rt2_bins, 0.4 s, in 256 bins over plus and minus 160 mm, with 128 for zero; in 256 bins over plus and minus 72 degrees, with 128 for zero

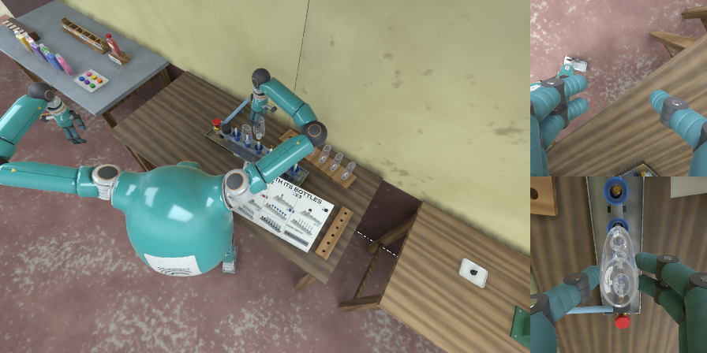R 421 -292 308, -2 2 -100, -84 54 2, 28, tips 0 -23 145, 12 22 146, -12 22 147. L 298 470 315, 0 0 -100, 97 24 0, 56, tips 0 37 145, 12 -36 147, -12 -36 147. Base. Camera -375 -317 1219, 48 -1 -88, 3 -100 3

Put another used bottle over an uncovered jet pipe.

0 127 128 99 128 128 128 229 128 128 128 128 128 128 128 128 128 128 128 128 128 128 128 141 128 128 128 128 128 128 128 128 128 128 128 128
